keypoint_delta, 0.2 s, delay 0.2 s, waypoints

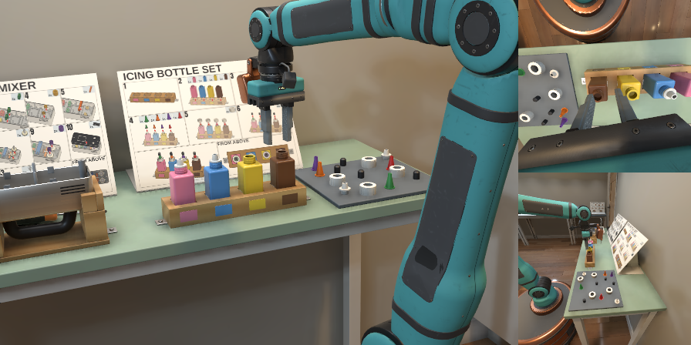R 24 351 1323, 0 100 -1, -86 -1 -50, 36. Camera 506, -1 31 95, 100 4 0

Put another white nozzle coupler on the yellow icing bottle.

R628549530495499510508500492
